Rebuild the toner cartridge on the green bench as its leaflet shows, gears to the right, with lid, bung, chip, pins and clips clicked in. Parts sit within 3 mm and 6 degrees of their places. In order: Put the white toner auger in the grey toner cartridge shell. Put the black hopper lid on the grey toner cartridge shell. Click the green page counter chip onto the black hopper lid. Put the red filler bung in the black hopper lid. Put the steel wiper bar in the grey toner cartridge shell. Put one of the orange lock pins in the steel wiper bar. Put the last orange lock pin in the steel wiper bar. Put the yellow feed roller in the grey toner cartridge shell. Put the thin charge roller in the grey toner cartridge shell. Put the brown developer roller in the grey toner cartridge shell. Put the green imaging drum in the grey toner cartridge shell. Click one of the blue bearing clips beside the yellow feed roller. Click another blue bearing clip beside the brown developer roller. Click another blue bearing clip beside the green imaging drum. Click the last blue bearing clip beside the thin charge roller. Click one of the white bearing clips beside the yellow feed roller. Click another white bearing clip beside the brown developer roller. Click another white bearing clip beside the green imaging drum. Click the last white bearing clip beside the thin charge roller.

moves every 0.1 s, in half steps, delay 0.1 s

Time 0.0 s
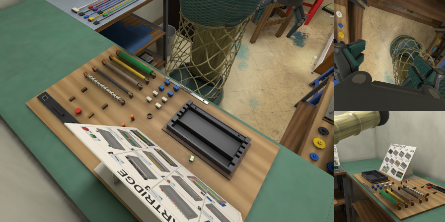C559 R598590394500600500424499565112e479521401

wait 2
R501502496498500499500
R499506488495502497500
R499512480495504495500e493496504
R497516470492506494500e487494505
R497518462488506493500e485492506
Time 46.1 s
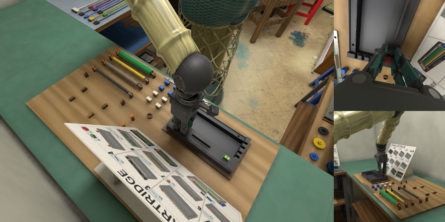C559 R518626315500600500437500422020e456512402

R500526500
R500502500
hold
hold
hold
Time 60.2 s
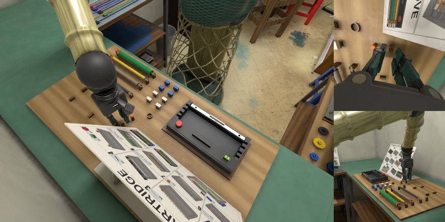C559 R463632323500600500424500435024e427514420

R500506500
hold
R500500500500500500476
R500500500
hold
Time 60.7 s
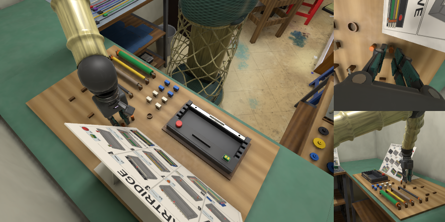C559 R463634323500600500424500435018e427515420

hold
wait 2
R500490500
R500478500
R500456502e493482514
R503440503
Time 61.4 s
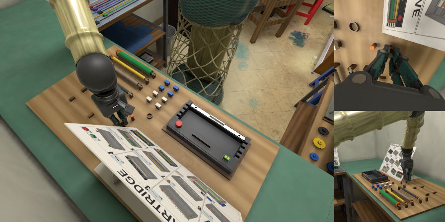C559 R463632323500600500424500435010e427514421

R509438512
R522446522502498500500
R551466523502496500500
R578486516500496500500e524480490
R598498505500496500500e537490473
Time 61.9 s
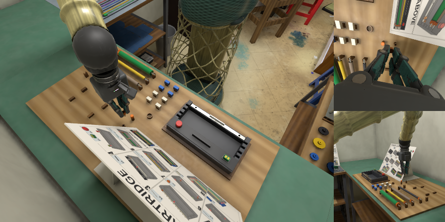C559 R469618326500600500425500434010e428504425

R604500496500496500500e547494464
R604500489500494500500e554496458
R603500485500494500500e558500457
R603500482500496500500e560502459
R603500482500496498500
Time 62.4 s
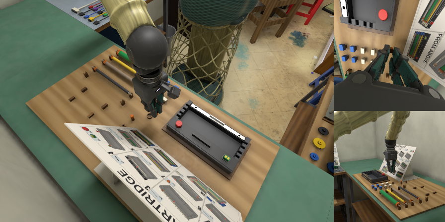C559 R499618324499600500429500430010e445503413

R603500482500494498500
R603500484500494500500e564508460
R603500484500496500500
R603500482500496498500
R601500482500494498500e568514465
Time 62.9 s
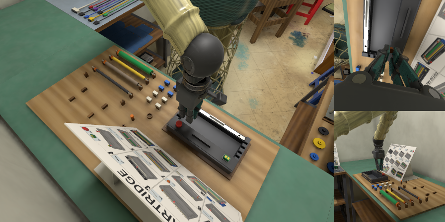C559 R524618320500600500432500427010e459504404

R603502482500494500500e570518467
R603512482498494500500e574524466
R601522482e575530468
R591532484500496500500
R577534486500496498500
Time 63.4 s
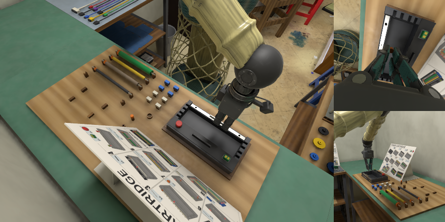C559 R552621314500600500435500424010e480510394

R549526490
R524514496
R508504500
R502500501500498500500
hold
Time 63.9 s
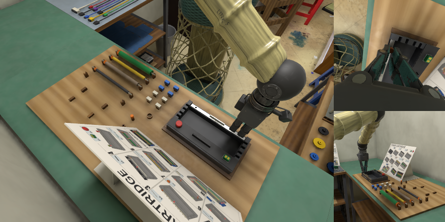C559 R564626312501600500437500423010e490515390

hold
hold
R500502500
R500506500
hold
R500502500
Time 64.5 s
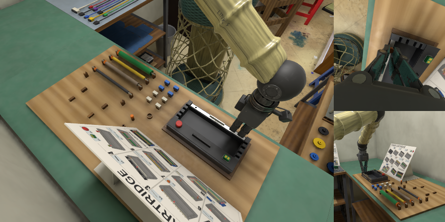C559 R564627312500600500437501422010e490515390

R500506500
R500510500
R500512500
R500510500
R500512500
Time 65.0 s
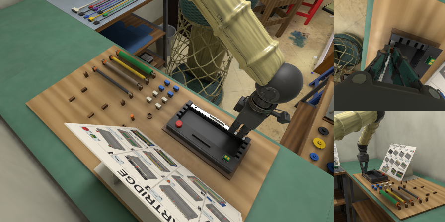C559 R564629312500600501437501422010e490516390

R500516500
R500516500e499512496
R500516500e499512496
R500520500e501514496
R500522500e505510497
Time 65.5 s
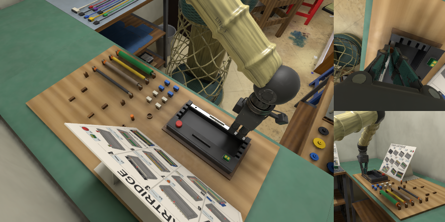C559 R564631312501600500437500422010e490518389

R500522500500500502500e505510497
R500500500
hold
hold
hold
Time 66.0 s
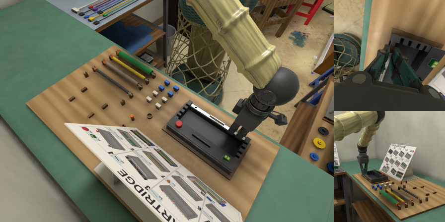C559 R564632312500600500437500422010e490518389

hold
hold
R500502500500500500510
hold
hold
hold
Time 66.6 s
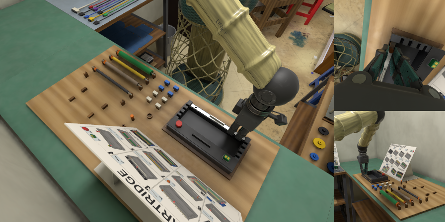C559 R564632312500600500437500422021e490518389

hold
hold
R500490500
R500480500
R496464501
R488454503500500500503
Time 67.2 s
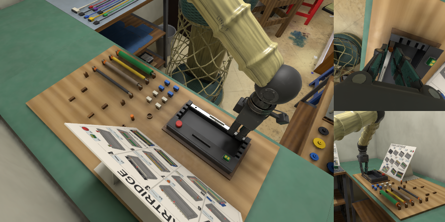C559 R564628312500600500437500422021e490515390

R466462506500498500500e466476514
R443478510500496500500e448482516
R418492509500496500500e433486520
R404496513500494500500e426486524
R399500516502494500500e422490527
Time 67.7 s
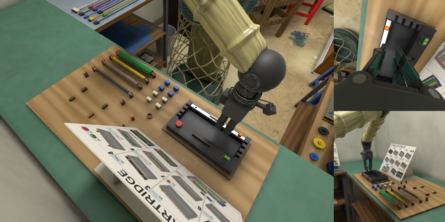C559 R549622314500600500439500420024e480510394

R398498514502494500500e423492529
R398500514500494500500e425492530
R398500514500494500500e428492534
R398500514500494502500e430496535
R398498514500494502500e432498535
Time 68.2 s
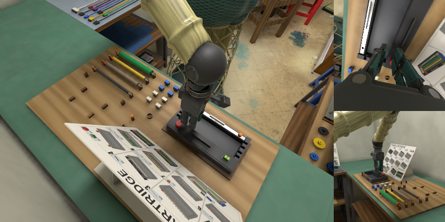C559 R521622318500600500444500417024e459508402

R398500514e433500537
R398502514500496500500
R398508514500494500500
R402512513500494500500e441510537
R411520513500494502500e448516531
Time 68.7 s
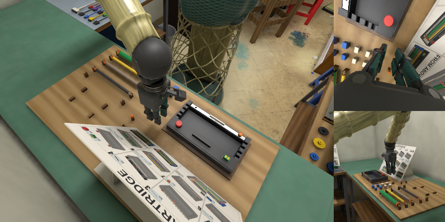C559 R493623322500600499449500414024e441508413

R425526512e458520522
R452520505500498500500e475514514
R476510502500498500500e487508507
R492504502
hold
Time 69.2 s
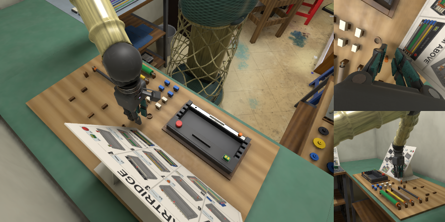C559 R479628325500600500451500413024e431512419

hold
hold
R495504503
R489510505
R487518507
R487520507
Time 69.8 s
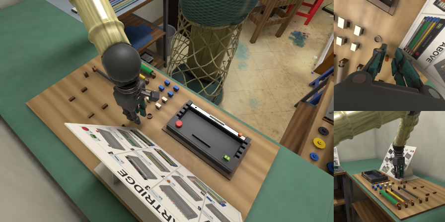C559 R478629325500600500451500413024e430512419

R491520504
R497516503
R500512500
R500506500
hold
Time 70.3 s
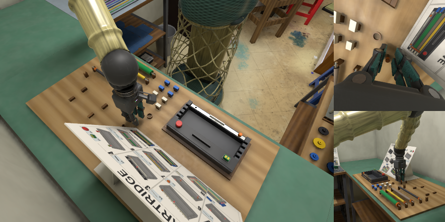C559 R476634327500600500451500413024e429514419

R500500500500500500476
hold
hold
hold
hold
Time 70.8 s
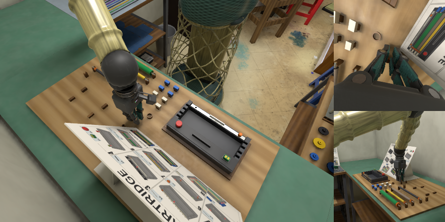C559 R476634327500600500451500413011e429514419

hold
R500492500
R500478500
R500456502e496480511
R505440503e497472515
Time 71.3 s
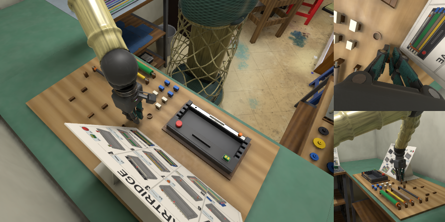C559 R476632326500600500451500413011e429513419

R517438504502502500500e505468511
R534446506e515468503
R562468508500504502500e527472492
R585486512500508500500
R598496515502508500500
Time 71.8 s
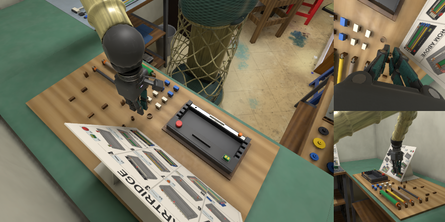C559 R483618328500600500449500414011e432505421

R603500516502508500500
R607502518500508500500e555484470
R607502518500508500500e555490470
R605512518500508498500e558494468
R603522516500508498500e561498465
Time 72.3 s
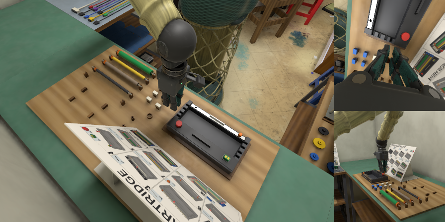C559 R511618332499600500443500418011e447500413

R594532514500508500500e561504465
R579534512500508500500e554510468
R551526508
R526512504
R509504502
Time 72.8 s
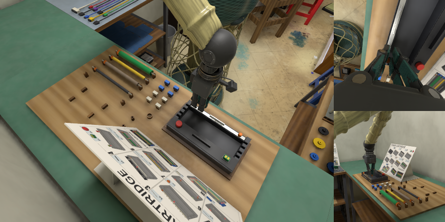C559 R534626335499600500437500422011e462501404

hold
hold
hold
R500502500
R498504500500502500500
R498504500
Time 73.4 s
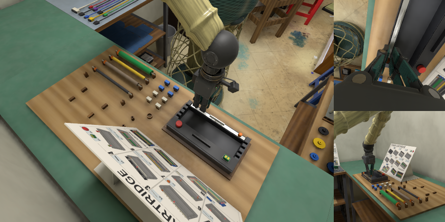C559 R535626335500600500437500422011e463501404

R500502500
R500504502
R500508502
R500510500
R502512500
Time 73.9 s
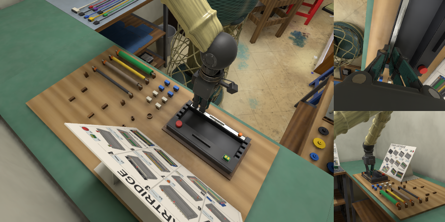C559 R535628336500600500437500423011e463501403

R500512502
R500514502
R500516500
R500516500
R500518500
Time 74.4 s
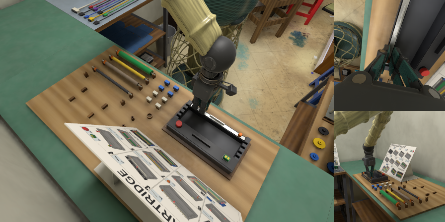C559 R535630335499600500437500423011e464503402

R500522500
R500522500
R500500500
hold
hold
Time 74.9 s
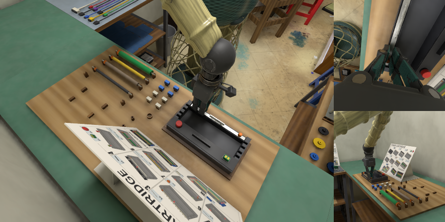C559 R535631336500600500437500423010e464503402

hold
hold
hold
R500500500500500500510
hold
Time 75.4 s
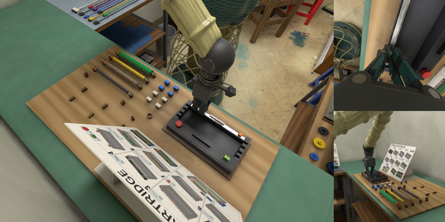C559 R535631336500600500437500423011e464503402

hold
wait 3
R500492500
R500484502
R497470505
R490464509500500500505
